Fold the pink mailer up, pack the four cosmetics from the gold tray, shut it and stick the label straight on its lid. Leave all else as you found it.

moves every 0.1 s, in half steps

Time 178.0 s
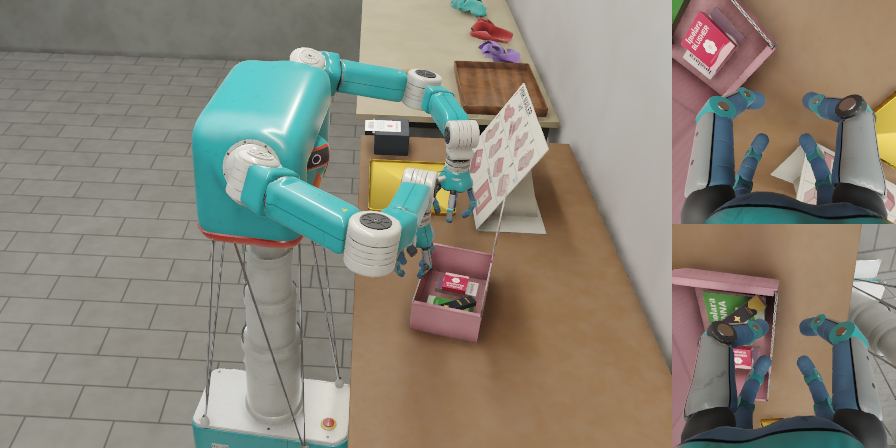C534 R550757582500600500444500583044t500471624i529500623m500529623r471500624e520693516 L581756640500600500404500527051t500533623i533500624m500468623r468500623e566706710

B510496442
B509494452
B507492463
L500502502 B506490473
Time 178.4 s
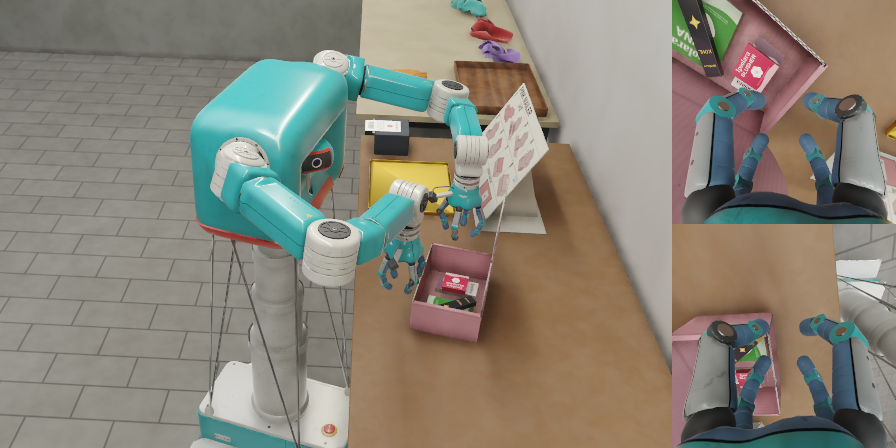C534 R543757570500600500458500591044t500471624i529500623m500529623r471500624e504693510 L584757622500600500409500542051t500533623i533500624m500468623r468500623e580706694

B504488481
B502487491
R500500504 L498500504 B501487494
hold
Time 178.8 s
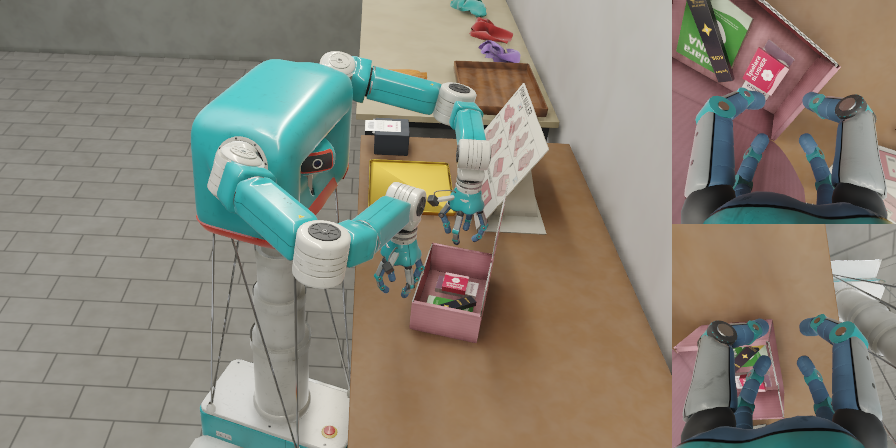C534 R542757568500600500461500592044t500471624i529500623m500529623r471500624e501693509 L584757619500600500411500545051t500533623i533500624m500468623r468500623e583706691

hold
hold
hold
hold
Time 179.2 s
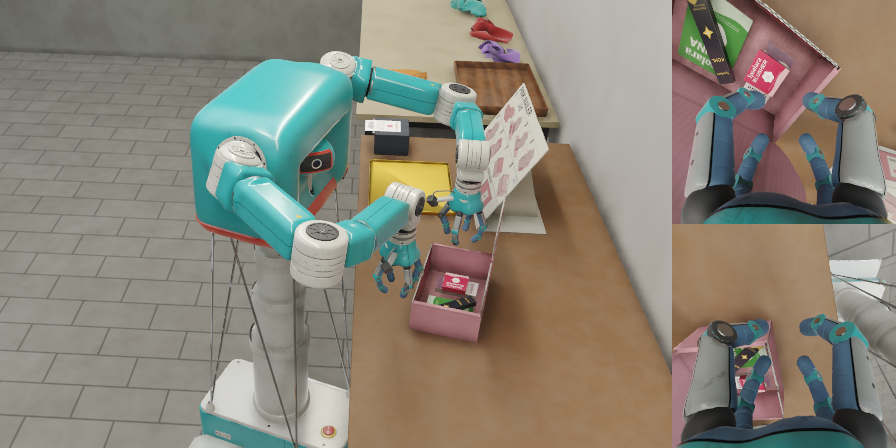C534 R541757568500600500462500593044t500471624i529500623m500529623r471500624e499693509 L584757618500600500411500546051t500533623i533500624m500468623r468500623e583706690

hold
hold
R500486456t500504500i496500500m500496500r504500500 L496472532487474513500t500496500i496500500m500504500r503500500 B500500500
R501472412t500505498i494500498m500494498r507500498 L494442564477450525500t500495500i494500500m500506500r505500500
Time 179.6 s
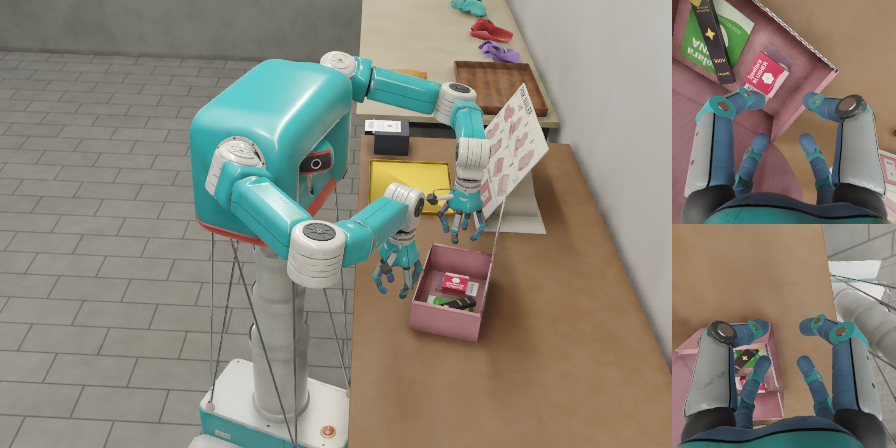C534 R541756564500600500462500593043t500472624i528500623m500528623r472500624e496692508 L583754620496600496408498539050t500532623i532500624m500468623r468500623e583707694

R496466398t500516493i478500491m500478491r522500490 L498432576470440530500t500495500r505500500
R504468398t500504498i494500498m500494498r506500498 L516438573470440532500t500495500i494500500m500506500r505500500
R510470394t500513495i482500492m500482492r518500492 L544448567472440533500t500495500i495500500r505500500
R504466396t500493503i507500504m500507504r492500504 L565454560472442531500t500491497i487500495m500513495r512500496
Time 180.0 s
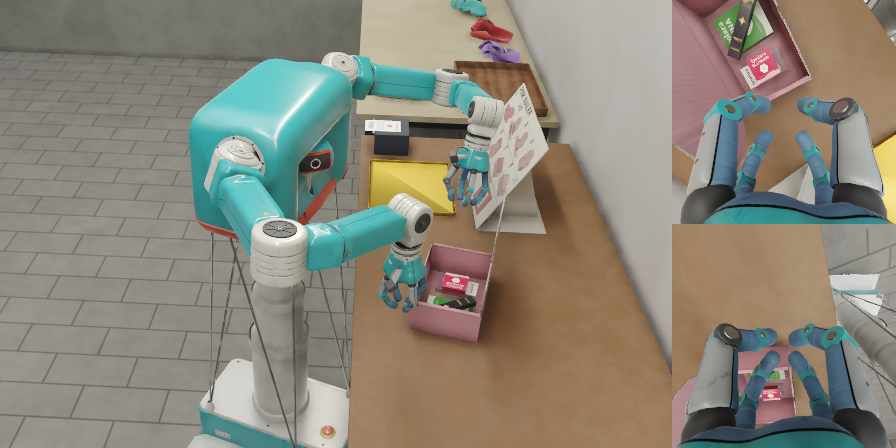C534 R542748541500600500463500593020t500482620i515500619m500515619r485500619e481687501 L587740635482593469402480497037t500525623i526500624m500475623r474500623e582707720

R500464398t500494503i508500504m500508504r491500504 L579458556472442529500t500498500i498500500m500502500r503500500
R501468404 L583464551474446527500
R503482442 L556480531483466517500
R499496480t500499501i503500501m500503501 L519496511
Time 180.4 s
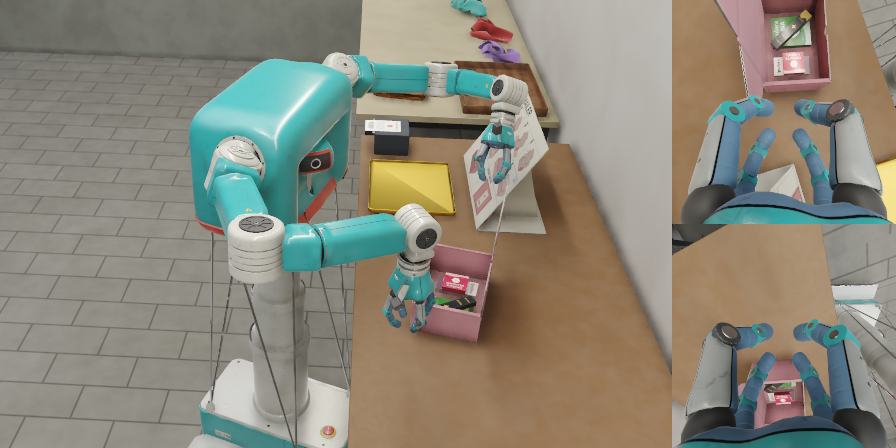C534 R543742522500600500463500593032t500477623i522500623m500522623r478500623e474684499 L603733645481582446414460468032t500523623i522500623m500478623r478500623e578708734

Li501500500m500499500
L496500500
hold
R496502500 L498502498
